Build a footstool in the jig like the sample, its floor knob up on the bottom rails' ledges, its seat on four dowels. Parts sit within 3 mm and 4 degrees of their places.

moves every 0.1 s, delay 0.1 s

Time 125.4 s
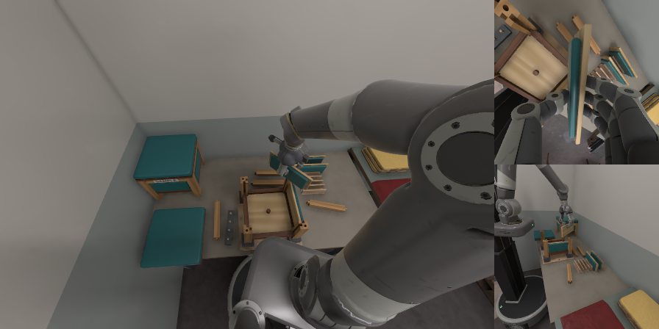C554 R538650351515598512577480561018t500477675i530519678m500519678r470519678e548522267 E519555

R447491472499521501500
R448492472499522501500
R448493472499522501500
R448496472499522501500
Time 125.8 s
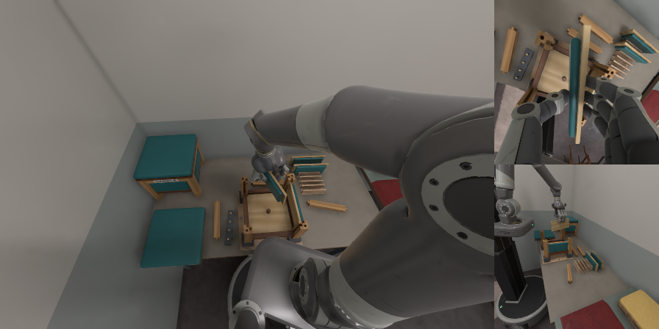C554 R518647340518598507591481536018t500477675i530519678m500519678r470519678e543522264 E519555

R451507474499520501500
R458518478499517501500
R474524486499511501500
R489524494500505501500
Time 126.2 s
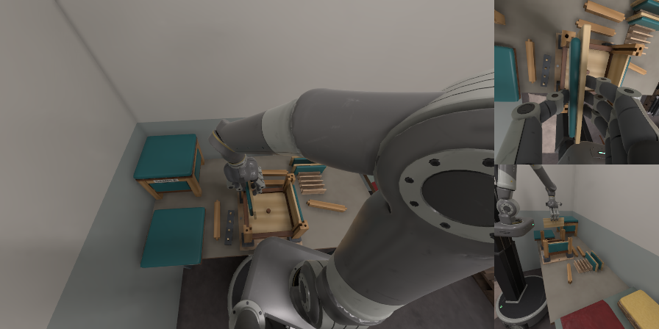C554 R499652329519598502598481509018t500477675i530519678m500519678r470519678e540524273 E519555

R497515498
hold
hold
R501499500
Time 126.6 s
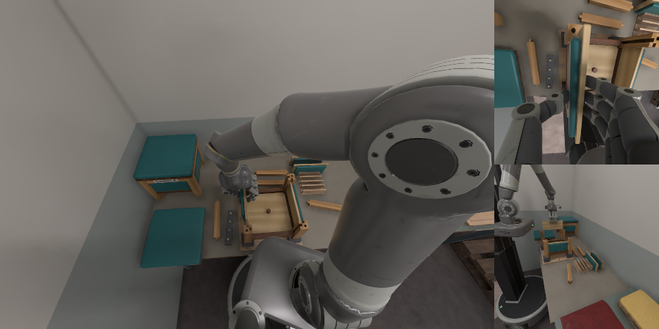C554 R497657329518598501598482507018t500477675i530519678m500519678r470519678e539525276 E519555

hold
hold
R502502500501500505500
R503504500502500508500
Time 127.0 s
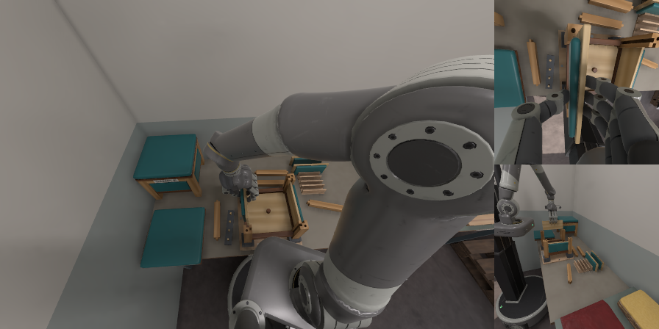C554 R497657329517599502598483507018t500477675i530519678m500519678r470519678e540524275 E519555

R504505500502500506500
R501505500
R499505498
R500503496
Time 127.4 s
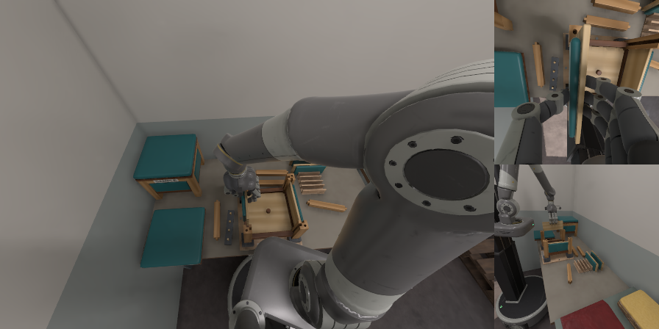C554 R498660329510599504599490506018t500477675i530519678m500519678r470519678e541524274 E519555

R501504498499500500500
R500505501497500500500
R500504503
hold
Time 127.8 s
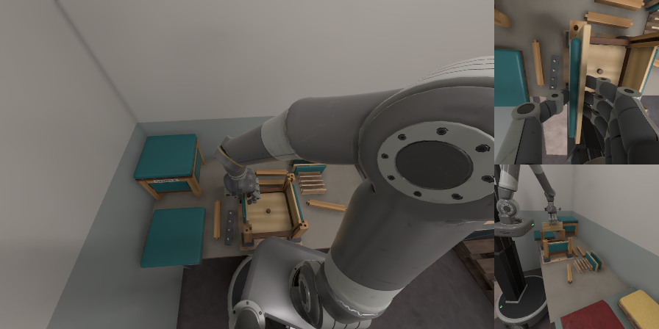C554 R498662328510599501599490507018t500477675i530519678m500519678r470519678e541525277 E519555

hold
hold
R500511501e502504514
R500523502499500500500e500509527
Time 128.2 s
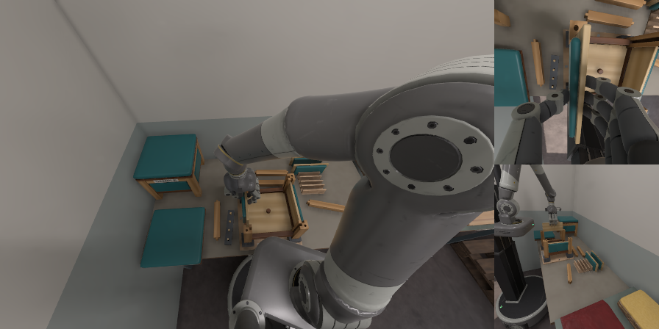C554 R498664329510599501599490507018t500477675i530519678m500519678r470519678e541525280 E519555

R500530502
R499532501
R500532499
R500532500
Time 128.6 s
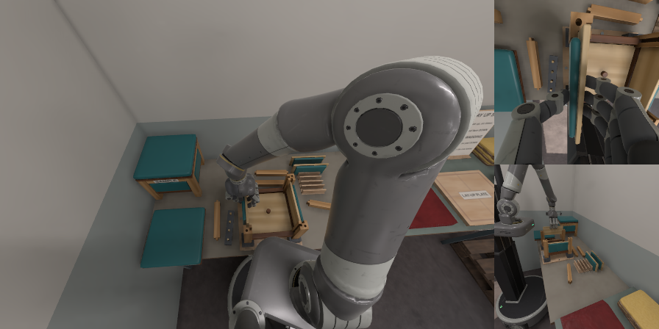C554 R498676329510599500599490507018t500477675i530519678m500519678r470519678e539531292 E519555

R500531500
R500529500
R500521500
R500513500
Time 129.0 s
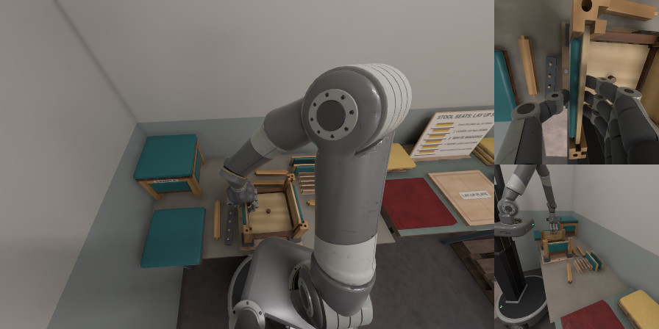C554 R498690329510599500599490507018t500477675i530519678m500519678r470519678e534537302 E519555

R500506500
hold
hold
Rt500517493i500491497m500490497r500491497
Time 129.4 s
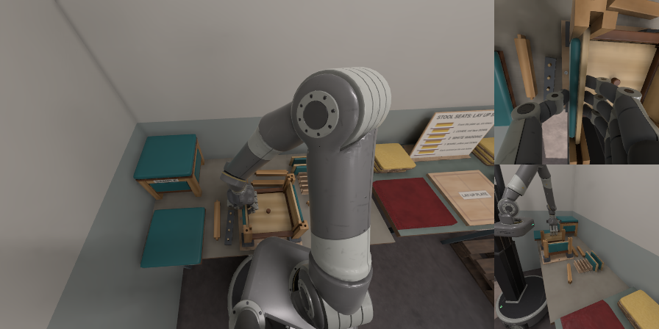C554 R498692329510599500599490507019t500476675i530519678m500519678r470519678e533538303 E519555

Rt500506498i500497499m500497499r500497499
R500499500t500499500i500501500m500501500r500501500
Rt500498500i500502500m500502500r500502500
Rt500497500i500503500m500503500r500503500
R500498500t500496500i500504500m500504500r500504500
R500492500t500495500i500506500m500506500r500506500
R501483501t500497500
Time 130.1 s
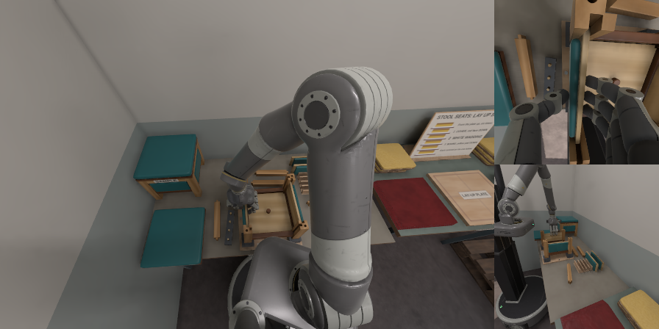C554 R498691329510599500599490507027t500473676i530523678m500523678r470523678e534537301 E519555

R503472503500501500500t500499500
R506465508500504500500e518486479
R515466524500511499500
R525473540499519499500
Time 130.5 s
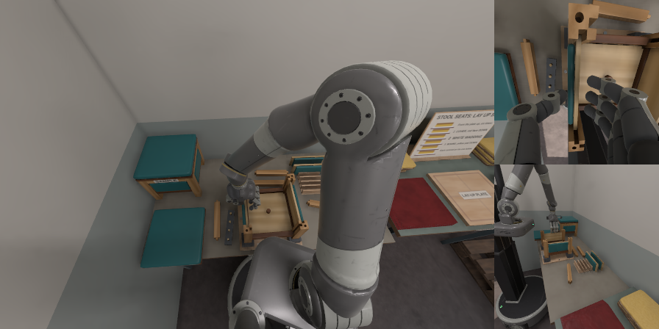C554 R501677334511599500599489499033t500471676i530527678m500527678r470527678e540531293 E519555

R531485550499523499500
R533494553499524499500
R533498553499524499500
R534499553500525498500e511517527
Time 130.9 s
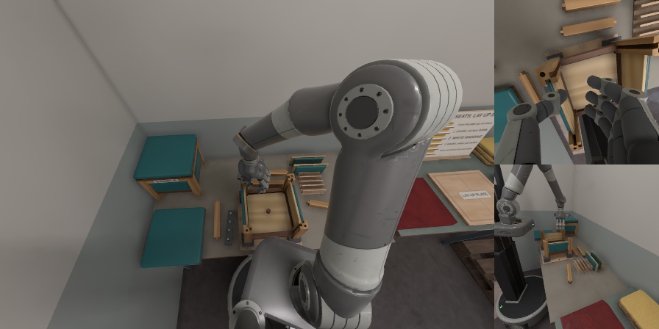C554 R513673353511599495594488468033t500471676i530527678m500527678r470527678e545535300 E519555

R533501552500524498500
R531505548500522499500
R521513533501515499500
R512518518501508499500
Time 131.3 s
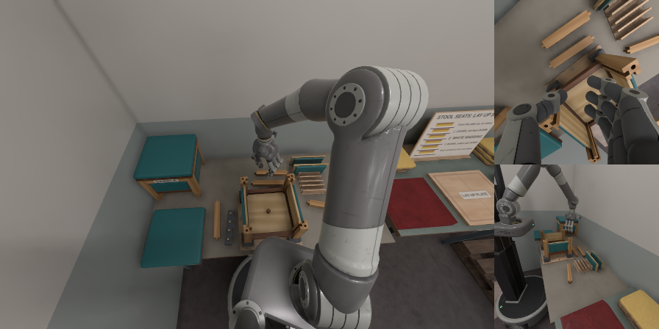C554 R527674375510599490577486438033t500471676i530527678m500527678r470527678e549544312 E519555

R504512507501503499500
hold
R500500499501500500500
hold
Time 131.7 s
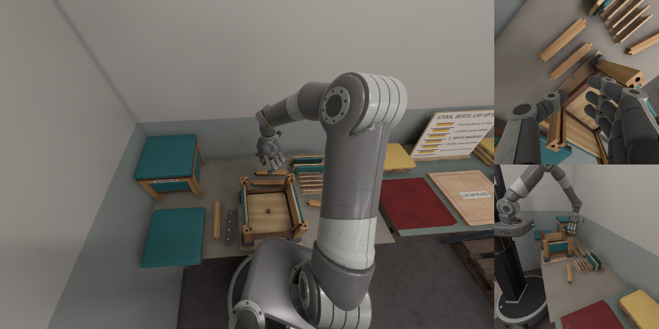C554 R529678378510599490574486435033t500471676i530527678m500527678r470527678e549546314 E519555

B501500500
B508500496
B516500492
B519500491
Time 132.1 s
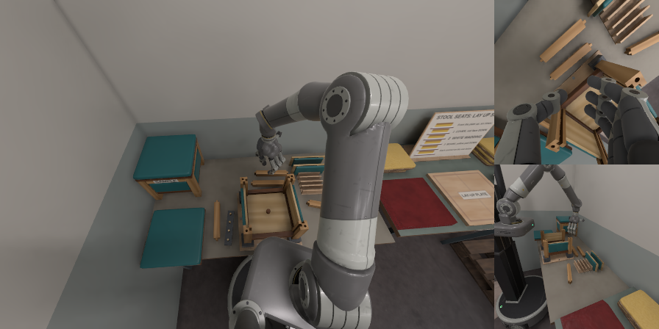C554 R529678378510599491574486434033t500471676i530527678m500527678r470527678e550545316 E519555

B511500495
hold
hold
hold
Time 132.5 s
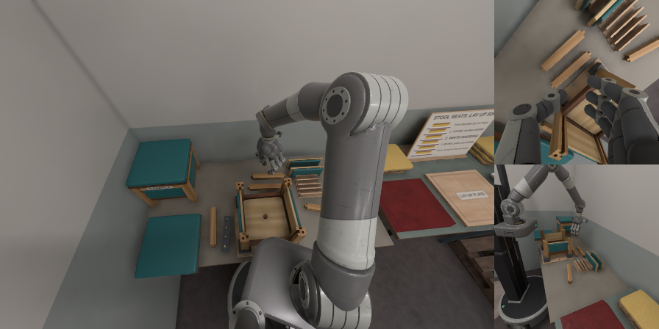C554 R529678378510599491574486434033t500471676i530527678m500527678r470527678e549546314 E519555

R501501502
hold
hold
hold
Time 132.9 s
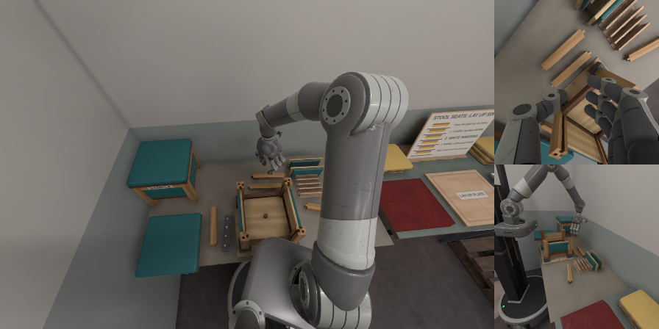C554 R529678378510599491574486434033t500471676i530527678m500527678r470527678e549546314 E519555

hold
hold
R510503505500503500500
R521508512500507500500
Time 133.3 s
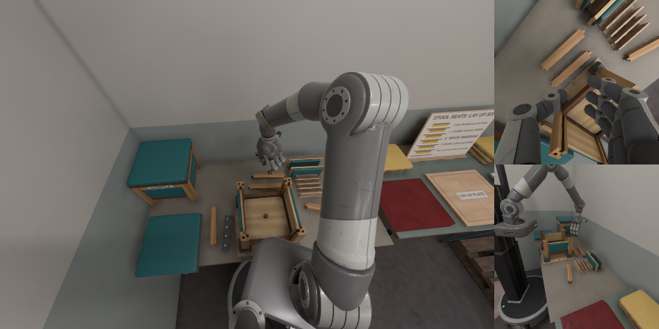C554 R530679379510599491573486433033t500471676i530527678m500527678r470527678e550546315 E519555

R535514520499512500500
R544517525499516499500
R549519527500517499500
R550519528500517500500
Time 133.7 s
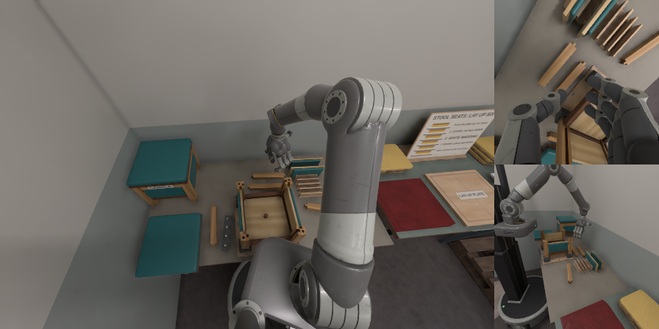C554 R548686388509599487557484419033t500471676i530527678m500527678r470527678e555554322 E519555

R552519528500518500500e523529520
R551519529500518499500e523532519
R551519528500517499500
R550519528500517500500
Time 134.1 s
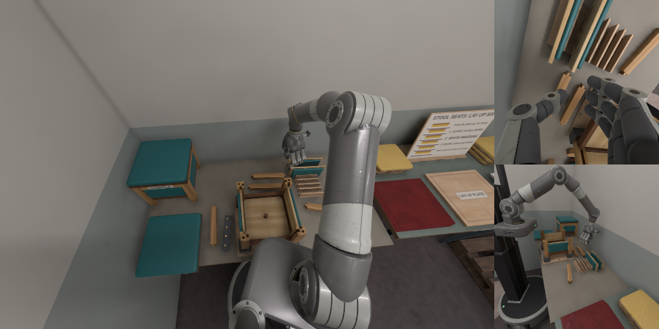C554 R568693399506599484536483408033t500471676i530527678m500527678r470527678e565569331 E519555

R550519528500517500500
R547518526500516499500
R537514520500513499500
R525510514501509499500
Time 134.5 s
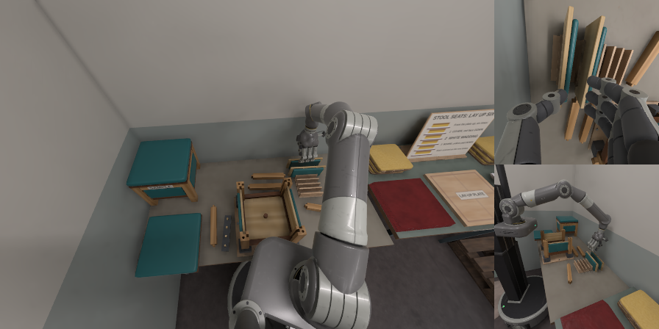C554 R590702411501598481510481402033t500471676i530527678m500527678r470527678e572589338 E519555

R513505508
R504501503501501500500
R500500500
hold
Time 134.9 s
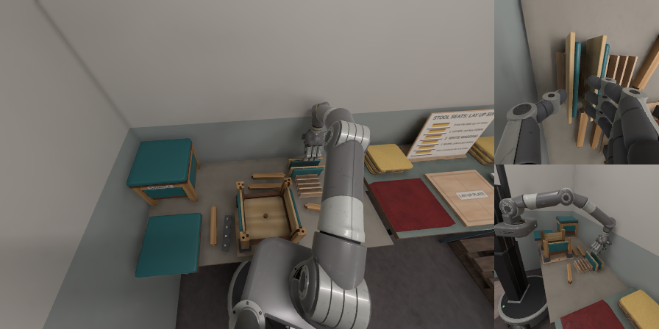C554 R594703414501598482506482402033t500471676i530527678m500527678r470527678e574593339 E519555

R500501500
R500509499502500500500
R500518498503500500500
R500519499
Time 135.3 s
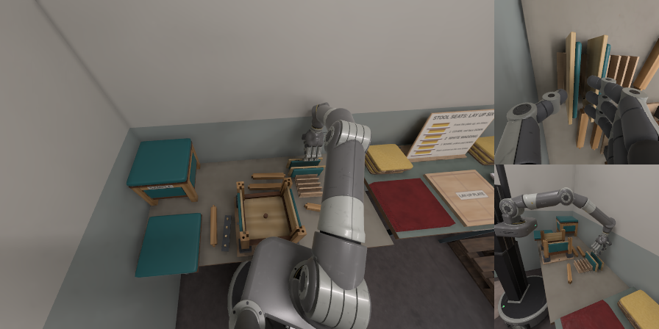C554 R594707413501599485506484401033t500471676i530527678m500527678r470527678e574593339 E519555

R500516500501500500500
R500513500
R500512499
R500512500
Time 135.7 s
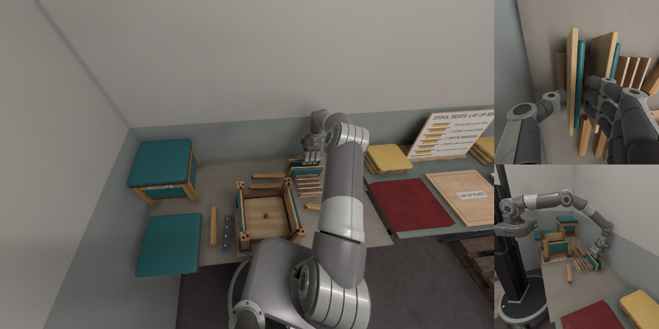C554 R594713413501599485506485401033t500471676i530527678m500527678r470527678e575596340 E519555

R500511501e504509501
R500506501
hold
R500500499
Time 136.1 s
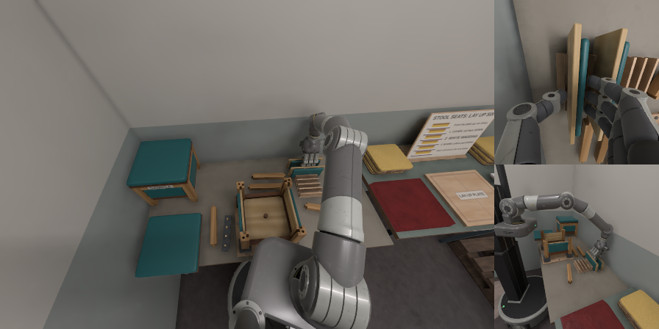C554 R594717413501599485506485401033t500471676i530527678m500527678r470527678e575599340 E519555

hold
Rt500504500i500496500m500495500r500496500
Rt500510500i500495500r500490500
Rt500505500i500495500m500495500r500495500
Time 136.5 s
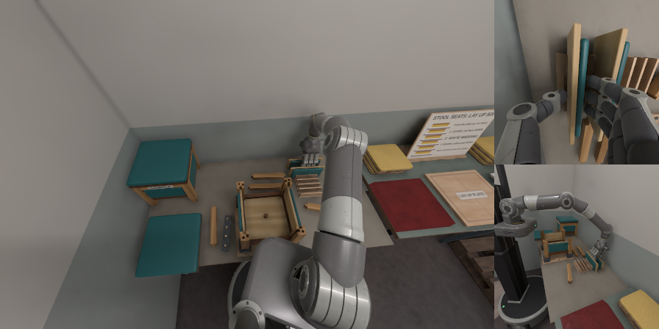C554 R594717413501599485506485401029t500472676i530525678m500525678r470525678e576599340 E519555

Rt500505500i500495500m500495500r500495500
Rt500499500i500495500m500495500r500500499
Rt500505498i500498499m500497499r500497499
Rt500516494i500493497m500493497r500492497
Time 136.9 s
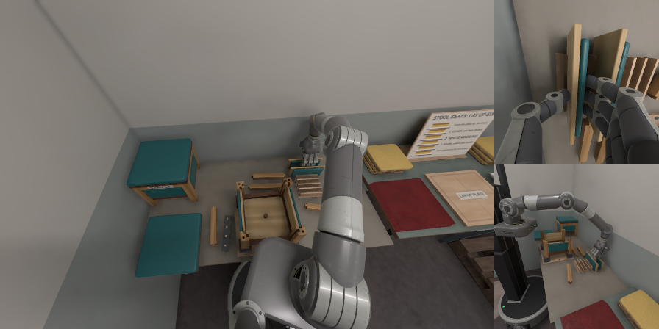C554 R594717413501599485506485401022t500475676i530520678m500520679r470521678e576599340 E519555

Rt500527488i500489495m500489495r500487495
Rt500528487i500487495m500487495r500486495
Rt500526488
Rr500486495
Rm500487495
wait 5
R501498500
hold
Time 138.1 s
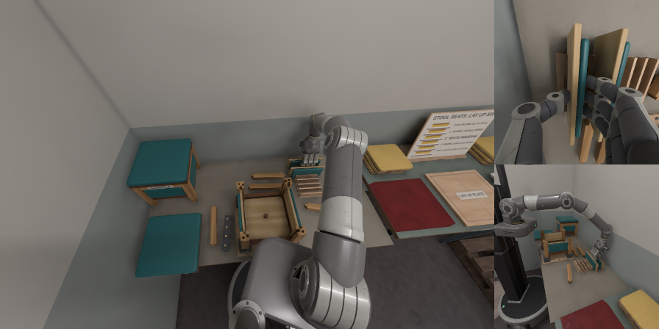C554 R594717413501599485506485401018t500478675i530520677m500520678r470520677e576599340 E519555

hold
hold
R499490499
R499481499
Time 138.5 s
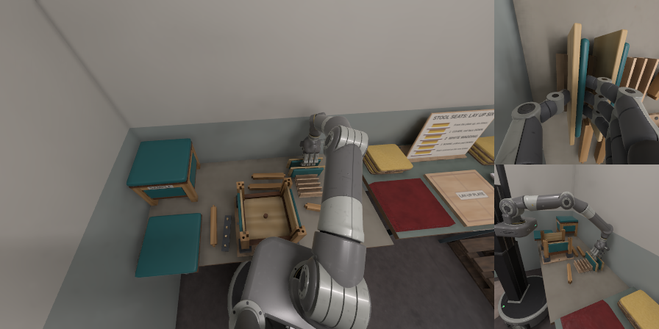C554 R594716413501599485506485401018t500478675i530520677m500520678r470520677e576597339 E519555

R500475500
R500472500
R499465500500498500500
R496458497499494500500
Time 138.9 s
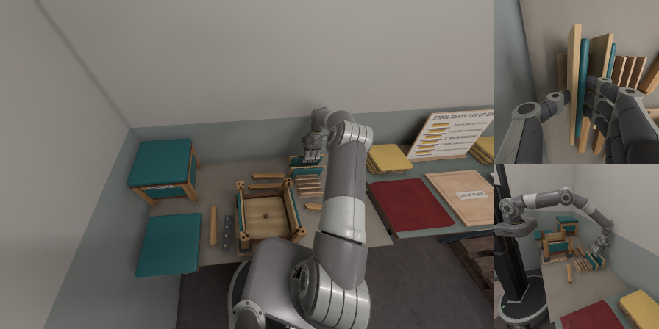C554 R594705413501599486506486401018t500478675i530520677m500520678r470520677e575588337 E519555

R489450494499486500500
R482446492499478500500e491458484
R475448489499470500500e489456480
R471454486499464500500e487457478
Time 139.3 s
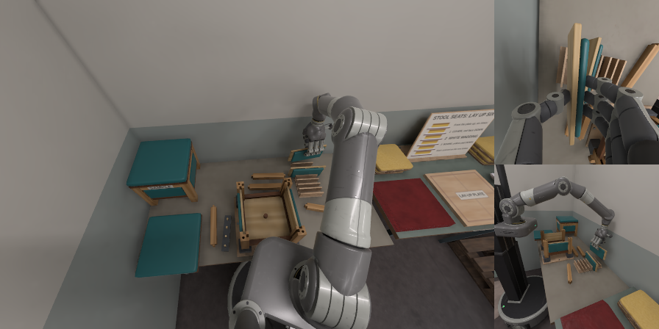C554 R587681410506599487537485408018t500478675i530520677m500520678r470520677e571570330 E519555

R468463484499461500500e487461477
R468469482499461500500e488465476
R469474480499461499500e490468476
R469477479499461499500
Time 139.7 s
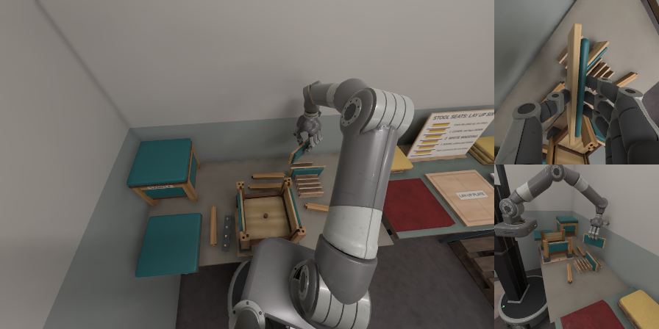C554 R573666402513599492582485446018t500478675i530520677m500520678r470520677e566553319 E519555

R469479478499462500500
R469480478499462500500
R469481476499462500500
R469481474499462500500
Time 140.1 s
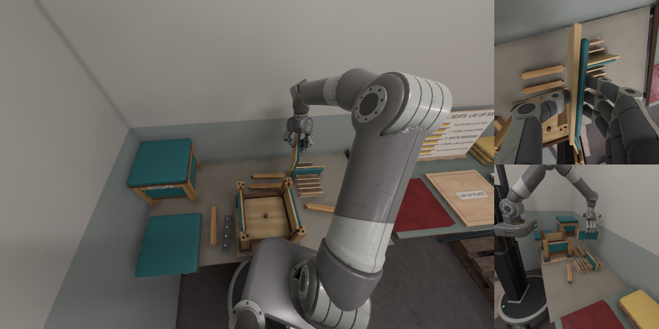C554 R561659394516599500598484494018t500478675i530520677m500520678r470520677e562541307 E519555

R470481473499462500500
R470481473500462500500
R469481471500461500500e497480465
R469481470499461500500
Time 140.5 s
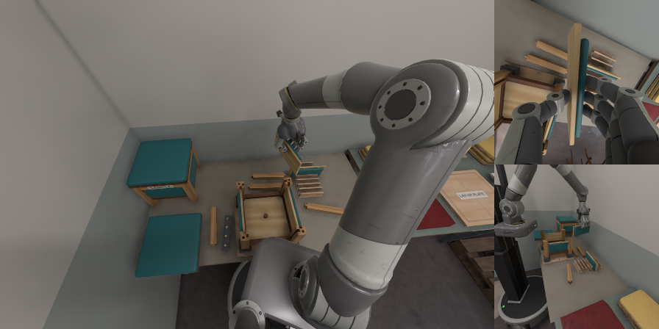C554 R547651382515598509585483551018t500478675i530520677m500520678r470520677e559531291 E519555

R470483469499462500500
R470485468500462500500
R470489466500462500500
R470496466499462500500
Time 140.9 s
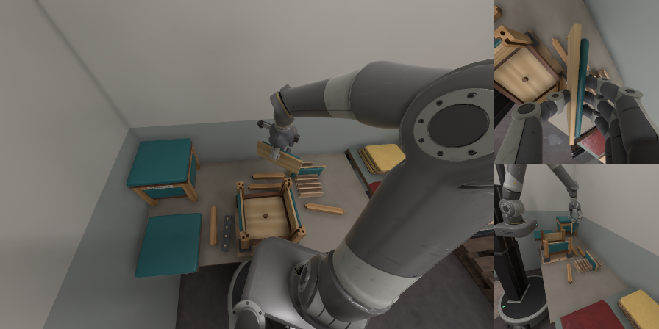C554 R534644368508598517541482589018t500478675i530520677m500520678r470520677e554524274 E519555

R472513469499465500500
R477527473499471501500
R486530483499482501500
R494526493499493501500
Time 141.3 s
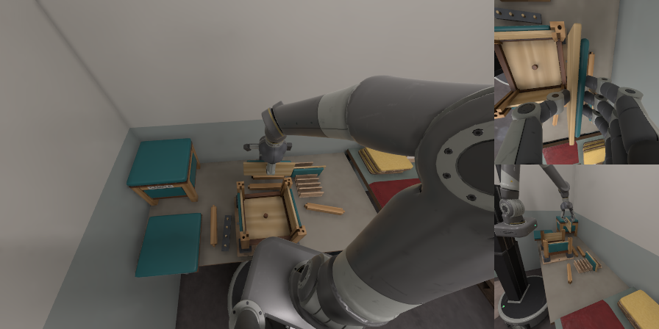C554 R522651356500598518494482598018t500478675i530520677m500520678r470520677e553523271 E519555

R499515499
R500505500
hold
hold
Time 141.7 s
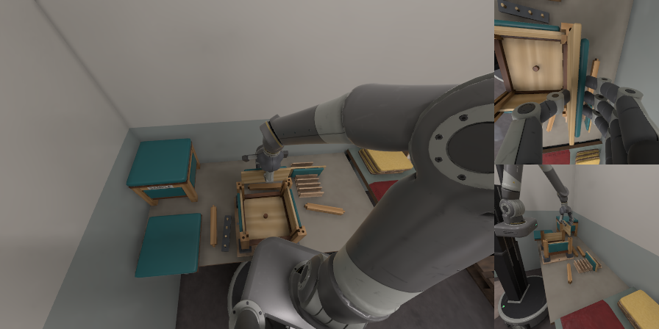C554 R522656355499598517491483598018t500478675i530520677m500520678r470520677e554524275 E519555

R500499501
hold
R500499501
R500500501
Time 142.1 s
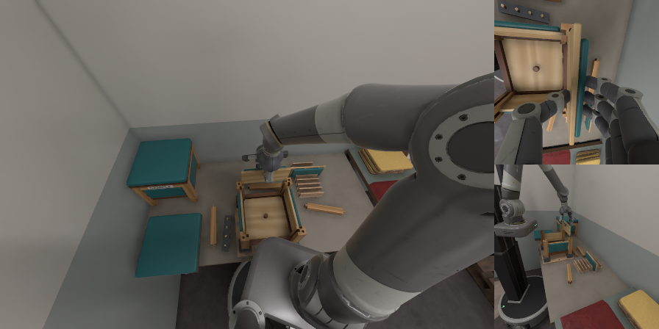C554 R521656355499598517491483598018t500478675i530520677m500520678r470520677e554524275 E519555

hold
hold
hold
R502503500500500502500
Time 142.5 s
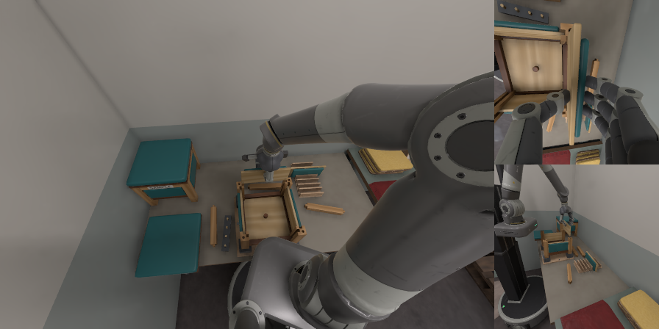C554 R521657355499598517491483598018t500478675i530520677m500520678r470520677e554524275 E519555

R503506499500500504500
R502507499
R501506499
R501505500
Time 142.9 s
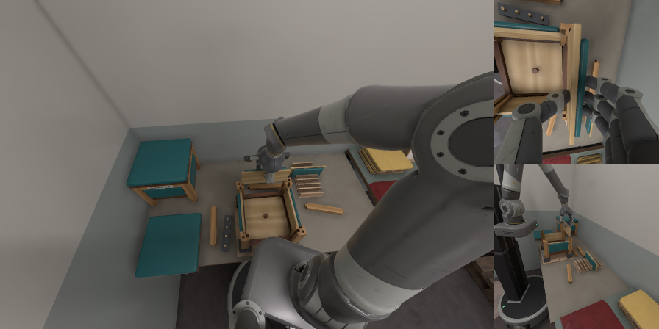C554 R522659355495598517492482598018t500478675i530520677m500520678r470520677e556525277 E519555

R503503500
R502504500500500499500
R499505500501500498500
R498503500501499498500
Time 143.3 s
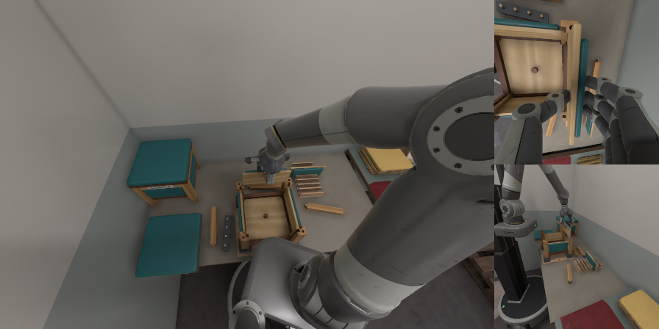C554 R523661355496598517492482598018t500478675i530520677m500520678r470520677e556525279 E519555

hold
hold
hold
hold
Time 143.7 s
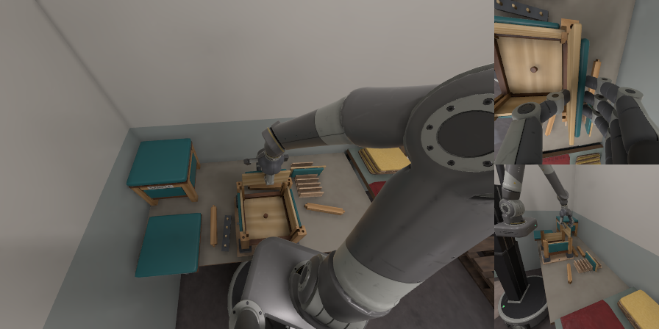C554 R522662355497598518491482598018t500478675i530520677m500520678r470520677e556525278 E519555

R500500500
R499506500
R498517500500500499500
R498526500
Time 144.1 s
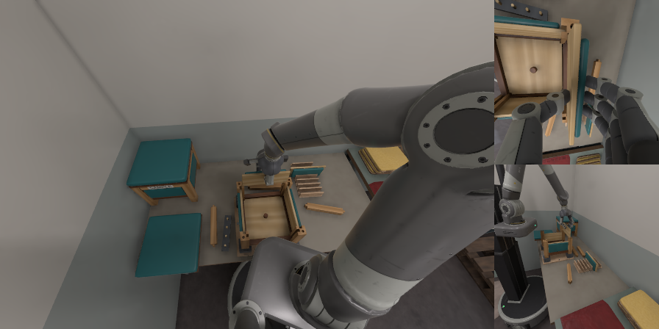C554 R522665355498598518491482598018t500478675i530520677m500520678r470520677e556527282 E519555

R499531500e503512527
R500532499
R500532499
R499532500
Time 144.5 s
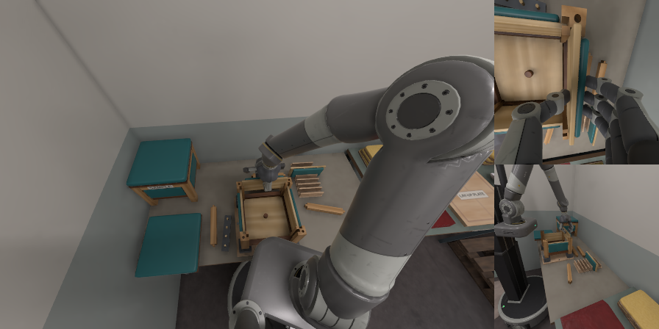C554 R522680355498598518491482598018t500478675i530520677m500520678r470520677e556532294 E519555

R499531500
R500525499
R501517499
R501509499
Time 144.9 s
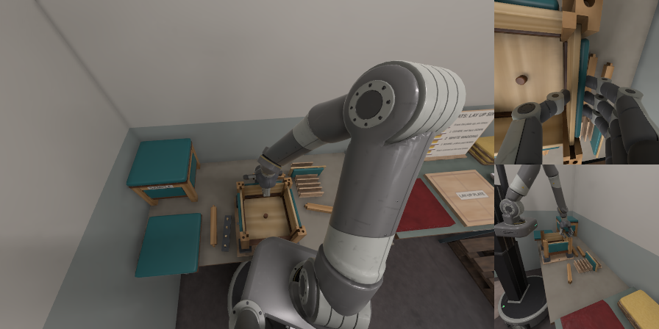C554 R522691355498598518491482598018t500478675i530520677m500520678r470520677e551537303 E519555

R500503500
R500500500
hold
hold
hold
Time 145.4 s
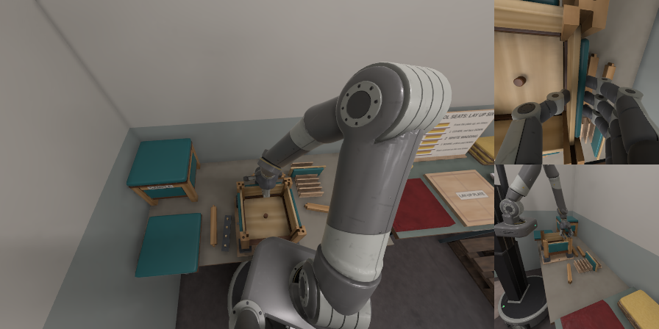C554 R522692355498598518491482598018t500478675i530520677m500520678r470520677e550537304 E519555

hold
R500500499
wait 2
Rt500520492i500490497m500490496r500489496
R500499500t500507498i500497499m500497499r500496499
Rt500499500i500501500m500501500r500501500
R500499500t500498500i500502500m500502500r500502500
